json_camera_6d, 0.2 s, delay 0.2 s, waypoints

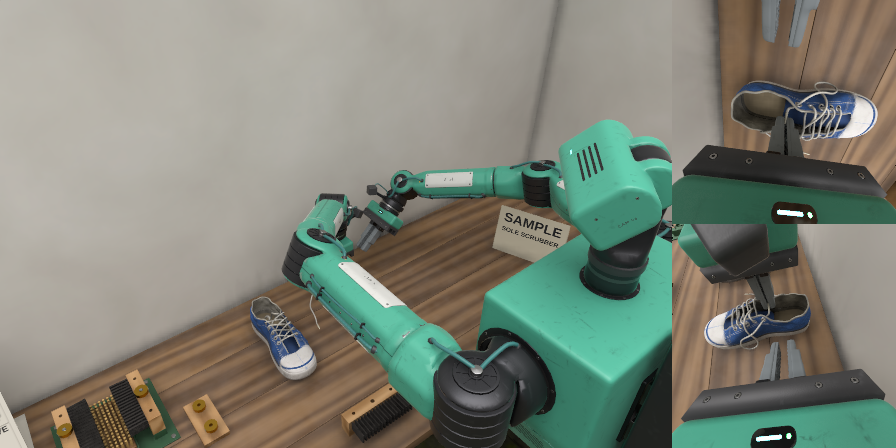R 78 60 1549, -57 82 9, -56 -47 68, 11. L 1 125 1500, 5 80 60, 57 47 -67, 2. Base. Camera 1073, -3 -81 -59
{"right": {"position": [0.078, 0.060, 1.549], "rotation": [-0.596, -0.333, -0.731, -0.564, -0.474, 0.676], "gripper": 0.011}, "left": {"position": [0.001, 0.125, 1.500], "rotation": [0.820, -0.374, 0.434, 0.571, 0.470, -0.673], "gripper": 0.002}, "base": [0.000, 0.000, 0.000]}

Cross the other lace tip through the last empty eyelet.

{"right": {"position": [0.078, 0.060, 1.548], "rotation": [-0.588, -0.335, -0.736, -0.564, -0.483, 0.670], "gripper": 0.007}, "left": {"position": [-0.001, 0.112, 1.492], "rotation": [0.817, -0.403, 0.412, 0.571, 0.468, -0.675], "gripper": 0.000}, "base": [0.000, 0.000, 0.000]}
